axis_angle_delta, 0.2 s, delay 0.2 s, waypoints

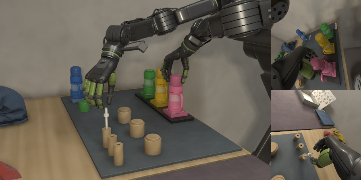R 658 -4 155, 1 -2 -100, 78 63 -1, 29, tips 15 25 124, 21 69 125, 4 69 125, -13 69 122, -28 71 109. L 328 -156 164, 1 -1 -100, -50 87 -1, 40, tips 14 -18 124, 21 -74 125, 3 -73 124, -12 -67 122, -28 -69 109. Base. Camera 903 904 470, -34 -90 -28, -93 36 -1

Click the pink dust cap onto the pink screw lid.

right position: 0.2 -0.2 -0.1; rotation: 0.94 0.00 -0.33 0.6; gripper: 2.9; thumb: 0.0 0.0 0.0; index: 0.0 0.0 0.0; middle: 0.0 0.0 0.1; ring: 0.0 0.0 0.0; little: 0.0 0.0 0.0
left position: 0.1 0.2 0.1; rotation: 0.75 0.39 0.54 0.5; gripper: 2.4; thumb: 0.5 -3.9 -1.4; index: -0.1 2.2 -0.6; middle: 0.1 1.3 -0.3; ring: 0.0 0.0 0.0; little: 0.0 -0.1 0.0
base: -0.1 0.0 0.0
